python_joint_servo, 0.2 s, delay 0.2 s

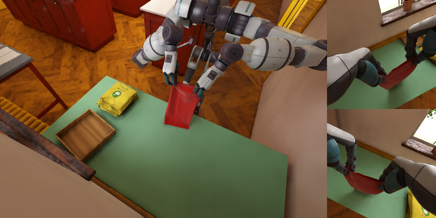R joints 76 20 -36 123 42 -113 61, 636 12 339, -6 24 -97, 100 6 -4, 0, tips 22 50 154, 29 68 156, 5 61 155. L joints 128 61 -97 126 74 -65 72, 636 150 339, -6 -24 -97, -100 5 5, 0, tips 21 -44 154, 31 -61 154, 6 -61 155. Torso joints 489. Base. Camera 1228 254 974, -51 -26 -82, -49 87 2
right.servo_j([1.325, 0.350, -0.632, 2.141, 0.728, -1.964, 1.057])
right.gripper.move(0.000)
right.move_thumb(0.022, 0.050, 0.154)
right.move_index(0.029, 0.068, 0.156)
right.move_middle(0.005, 0.061, 0.155)
left.servo_j([2.225, 1.065, -1.697, 2.192, 1.291, -1.126, 1.256])
left.gripper.move(0.000)
left.move_thumb(0.021, -0.044, 0.154)
left.move_index(0.031, -0.061, 0.154)
left.move_middle(0.006, -0.061, 0.155)
torso.move(0.489)
base.move(0.000, 0.000, 0.000)

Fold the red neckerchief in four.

right.servo_j([1.446, 0.391, -0.678, 2.112, 0.964, -2.012, 1.209])
right.move_thumb(0.023, 0.073, 0.146)
right.move_index(0.029, 0.051, 0.149)
right.move_middle(0.007, 0.054, 0.151)
left.servo_j([2.276, 1.052, -1.670, 2.160, 1.493, -1.223, 1.207])
left.move_thumb(0.023, -0.068, 0.146)
left.move_index(0.029, -0.048, 0.149)
left.move_middle(0.006, -0.054, 0.151)
